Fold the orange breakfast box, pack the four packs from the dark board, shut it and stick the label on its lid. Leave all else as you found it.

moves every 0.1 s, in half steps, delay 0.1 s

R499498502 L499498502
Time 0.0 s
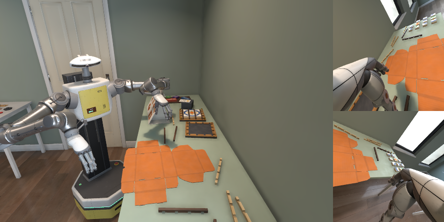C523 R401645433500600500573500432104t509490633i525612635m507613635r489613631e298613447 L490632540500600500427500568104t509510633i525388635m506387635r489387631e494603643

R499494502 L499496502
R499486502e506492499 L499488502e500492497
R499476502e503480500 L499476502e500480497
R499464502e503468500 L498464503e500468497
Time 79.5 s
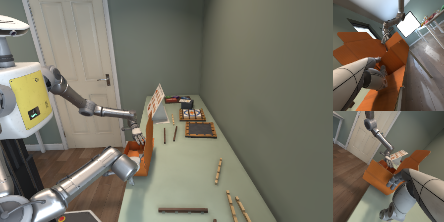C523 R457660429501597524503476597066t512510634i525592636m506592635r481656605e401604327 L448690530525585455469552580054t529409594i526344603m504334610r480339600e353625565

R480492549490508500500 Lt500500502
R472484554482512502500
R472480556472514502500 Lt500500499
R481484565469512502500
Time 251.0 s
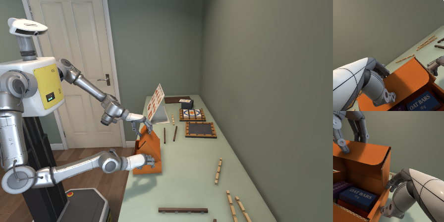C523 R469669458530581551591460509049t513519634i525584636m506583635r488584631e350634396 L463641491536593501407536496041t514477634i525419636m506419636r488420632e391621571

Ri498494499 L460564501501500467500t501490498r500501500e457534516
L467564501501500467500t501490498e460532508
L474558502500500468500t501490498i500504499m500501500r500501500e468524504
L479554502502502470500t501491499r500502499
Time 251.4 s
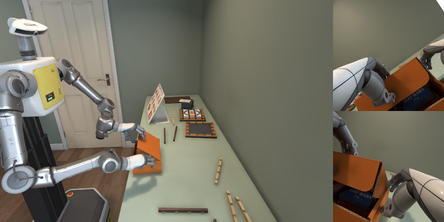C523 R469669458530581551591461509049t513519634i525584635m506583635r488584631e350634396 L456653490556583503418556496038t514476634i525422635m507421635r488422632e383627573

L482550502501502471500
L486544500501502474500
Ri498493500 L492528501t500493499i500503500
L497510500499500494500t500493499r500500501
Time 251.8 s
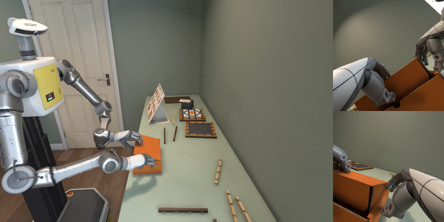C523 R469669458530581551591461509049t513519634i525584635m506583635r488584631e350634396 L453660490570571503429570497037t514474634i525422635m507421635r488423631e379630573

Ri498493499 Lt500493499
Ri498493499 Lt500494499r500501500
L502500501500500503500t500494499r500502499
L502496501500500514500t500496499i500502500
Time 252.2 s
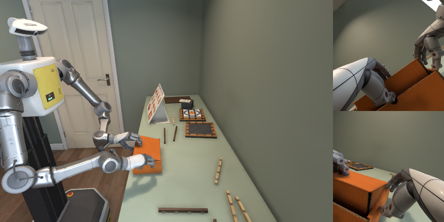C523 R469669458530581551591461509049t513519634i525584635m506583635r488584631e350634396 L453662490572569503431572497037t514474634i525422635m507421635r488423632e379630572

R497506498495500504500i498492499 L502492501498500528500t500497499r500501500
R499490487484496506500 L500490500497498539500t500497499i500501500e509494504
R498470474471494506500 L500488500496498547500t500494499i500502500e514492498
R486456468465492507500i500497500 L500488500498498548500t501490499i500503500e515490493
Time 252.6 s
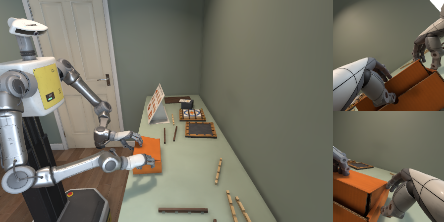C523 R469668456527585546592463513046t513518634i523578635m506583635r488584631e352631393 L452661490556583502417556495039t514477634i525422636m507421635r488424631e380630573

R463452466466494510500i501505501 L496490499498498545500t501491499r500501500e513492489
R431456463469496512500i502506501 L490504500499500536500t500492498m500503499
R406460460474498516500i501505500 L487520501499500526500t500495499i499505499m500505499
R392462458475498519500 L486532502499500519500t500498500
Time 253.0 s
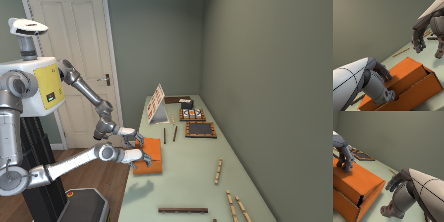C523 R462661448521594528593472523047t513519634i524581636m506583635r488584631e351625384 L451661490532595502405532494031t515469633i525423636m507421635r489425631e382629571

R391462457473498520500 L486532502498500516500t499503500i500503499m500502500r500498500
R392462458473498520500 L492522501t499508501i500498500m500499501r500497500
R397464462476498520500
R417472468481498516500 Li500497501r500499500
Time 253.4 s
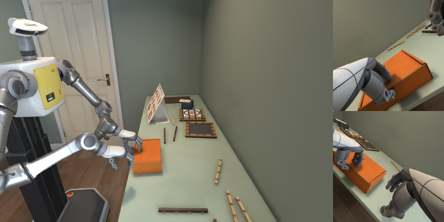C523 R437652438507599509596490527048t513519634i525583635m506583635r488584631e341613369 L448667490521598501402521494032t515473633i525425635m506424635r488423631e380630570

R440480477486498512500 Li501497501
R468490490491500509500
Re507486490
R499498502499500502500 Lm500499501
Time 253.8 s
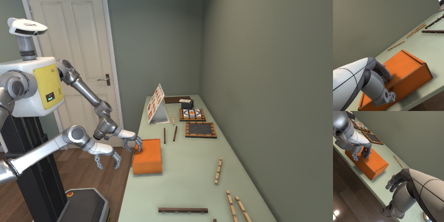C523 R426649433500600500596500528048t513519634i525583635m506583635r488584631e339608364 L448667490521598501402521494036t514475634i525423636m506423635r488422631e380630570

hold
L499498502t500499501i500502500m500501501r500502500
L500476503t500497499i499503499m500501500
L502448504t501489498i499508498m500503499e519486504
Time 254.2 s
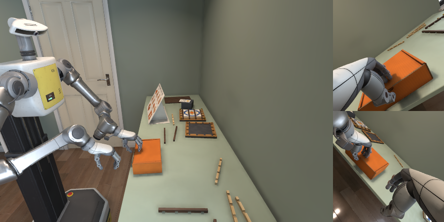C523 R426649433500600500596500528048t513519634i525583635m506583635r488584631e339607364 L448667490521598501402521494036t514475634i525423636m506424635r488423631e380630570

L503424517t500499500i500501500m500501500e526480516
R496498502 L501418537500502500500
L502420570500504500500t499505501
L502426597501506498500e504474588
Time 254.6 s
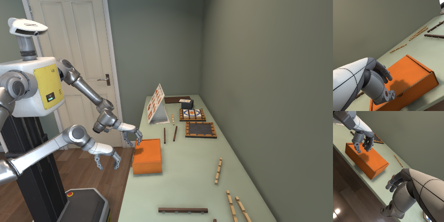C523 R426649433500600500596500528048t513519634i525583635m506583635r488584631e339607364 L449654493521598501402521495029t515471634i525426635m506425635r489424631e384627574

L504428616501508498500e498468606
L503428620501508498500e493462610
L503428620500506500500e487458608
L503426617500506500500e483450608
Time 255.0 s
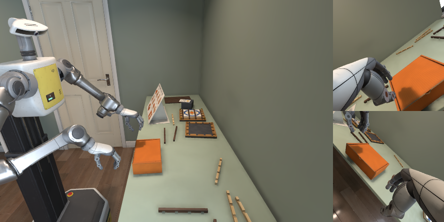C523 R426649433500600500596500528048t513519634i525583635m506583635r488584631e339607364 L450639515522598500402522500032t515474634i525426635m506425636r489424631e383621594

L504426618501506498500e475444608
L503426620501506498500e470436608
L502426622500506497500e462430605
L502428619500508497500
